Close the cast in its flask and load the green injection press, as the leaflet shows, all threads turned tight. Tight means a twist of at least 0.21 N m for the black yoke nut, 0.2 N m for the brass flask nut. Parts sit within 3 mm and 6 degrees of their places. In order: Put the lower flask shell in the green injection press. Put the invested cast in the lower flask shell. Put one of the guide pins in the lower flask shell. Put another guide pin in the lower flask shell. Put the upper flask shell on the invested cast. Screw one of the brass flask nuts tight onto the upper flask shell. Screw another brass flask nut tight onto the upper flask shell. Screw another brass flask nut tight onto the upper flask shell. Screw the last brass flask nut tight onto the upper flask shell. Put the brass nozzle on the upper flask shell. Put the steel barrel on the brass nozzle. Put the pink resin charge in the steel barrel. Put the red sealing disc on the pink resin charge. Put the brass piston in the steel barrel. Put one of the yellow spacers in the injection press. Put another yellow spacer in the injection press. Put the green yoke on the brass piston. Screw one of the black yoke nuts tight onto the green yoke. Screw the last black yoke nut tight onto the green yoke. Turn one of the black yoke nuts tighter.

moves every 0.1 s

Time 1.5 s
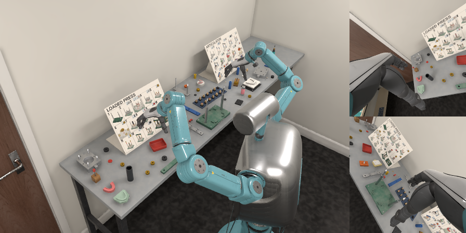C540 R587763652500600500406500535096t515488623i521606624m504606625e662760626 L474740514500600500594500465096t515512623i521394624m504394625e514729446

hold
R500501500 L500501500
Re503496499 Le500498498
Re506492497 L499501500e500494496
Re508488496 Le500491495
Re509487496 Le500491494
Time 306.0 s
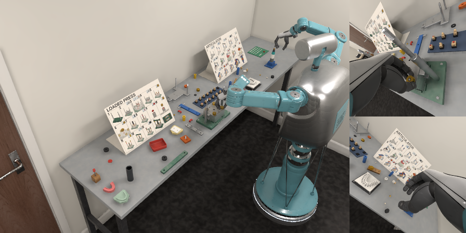C540 R682771760500600500425500566029t515525624i523569625m507569625e768750746 L573824659500600500600500510016t516468625i524438626m506437626e577757594

L500500499500518500500t502475489i497513494m500516493
L500500499500518500500t501475489i497514494
L500499499500518500500t499478492i498513496m499513495e500495482
L500499499500517500500t498474489i498515495m499514494
L500499499500517500500t497470486i497518493m499515493
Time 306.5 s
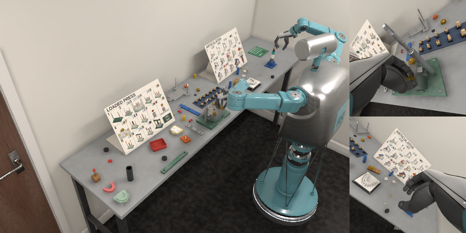C540 R682772760500600500425500566029t515525624i523569625m507569625e768750746 L573824658499600500598500478013t521467624i524439626m506440625e577756586

L500499499500518500500t496470486
L499499498500518500500t494472488i497516494
L499499498500518500500t493474489m500514494
L499499498500517500500t492474489i498515495
L499499498500517500500t490476490i497513495m500512495
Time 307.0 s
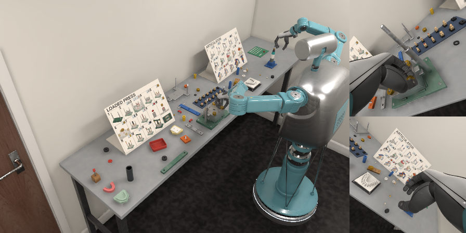C540 R682771760500600500425500566029t515525624i523569625m507569625e768750746 L573824658499600500586501448010t523465624i525440625m505440625e578756577

L499499498500513500500t489478491i497512496e503498488
L498499498500509500500t488480492i497511496m501511495
L498499498500506500500t487481492
L498500499500506500500t486481492i498511496m501510496
L499500500500506499500i497511496m500509496
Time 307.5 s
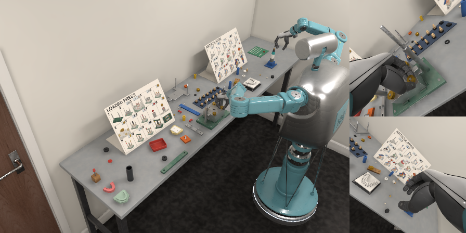C540 R682771760500600500425500566029t515525624i523569625m507569625e769750745 L573824658499600500577501436013t514468624i525439626m506440625e579756572

L499500500500507500500t496481493m500508497
L499500500500511500500
L499500500500514500500t499479493i497512496
L500499500500512499500t506483495i497513496m500506497
L501499500500509500500t507483495i497514495m500506497
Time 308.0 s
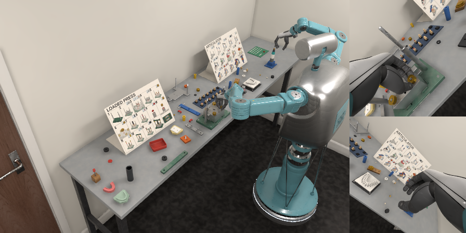C540 R682771760500600500425500566029t515525624i523569625m507569625e769750745 L572824657500600500564500423009t508465623i525438626m506443625e580756568

L501499501500507500500
L501500501500506500500t506484495i497513496m500505498
L501500501500506500500t506485495m500504498
L501500501500507500500i498512496
L501500501500511499500t506486496i498513496m500503499
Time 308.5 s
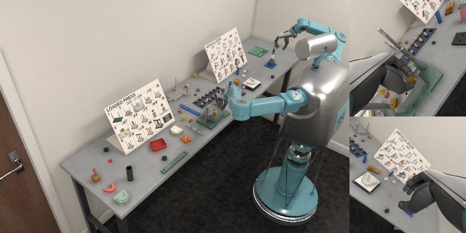C540 R682771760500600500425500566029t515525624i523569625m507569625e769750745 L572824657499600500554500416010t510466623i525437626m506443624e581756566

L502500501500515499500t506486496i497514495m500502499e501495498
L502500501500517500500i497513496
L502500502500517500500i498512496
L502500501500511500500t504486496m501500500
Li498513496
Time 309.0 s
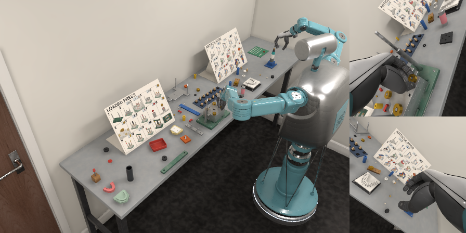C540 R682771760500600500425500566029t515525624i523569625m507569625e768750746 L572824657499600500532501405012t514467624i525436626m506444624e581754565

Lm500499500
Li497514495
hold
L500500500500500500500
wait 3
Lt502491498i499508498
Lt500499500i500501500
Lt500501500i500499500m500499500
Lt500501500i500499500m500498500
Lt500502500i500498500m500497500
Lt500502500i500498500m500497500
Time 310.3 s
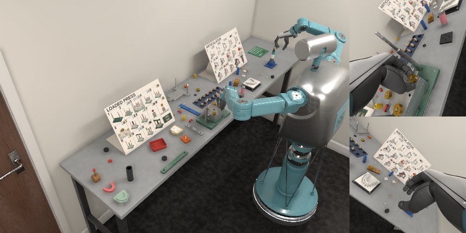C540 R682771760500600500425500566029t515525624i523569625m507569625e768750746 L572824657499600500532501405017t514469625i525434627m506441624e582754565

Lt501507499i499494499m500491500
Lt501506500i499496499m500491501
Li500498499
hold
Li500501500
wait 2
